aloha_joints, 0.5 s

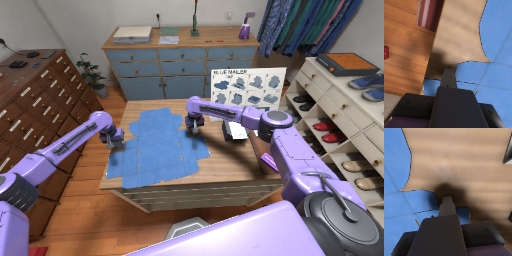R joints 75 29 87 69 -72 -90 71, 589 -165 875, 0 0 -100, -5 -100 0, 0. L joints 74 35 89 64 -71 -90 55, 607 245 875, 0 0 -100, -5 -100 0, 0. Torso joints 827. Base. Head -16 52. Camera 123 -20 1536, 59 -17 -79, -27 -96 0
[1.294, 0.603, 1.551, 1.124, -1.241, -1.566, 0.954, 0.00, 1.310, 0.501, 1.511, 1.205, -1.258, -1.568, 1.242, 0.00, 0.827, 0.000, 0.000, 0.000, -0.274, 0.907]

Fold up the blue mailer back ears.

[1.290, 0.574, 1.548, 1.084, -1.246, -1.551, 0.937, 0.00, 1.307, 0.456, 1.504, 1.158, -1.261, -1.555, 1.236, 0.00, 0.827, 0.000, 0.000, 0.000, -0.274, 0.907]
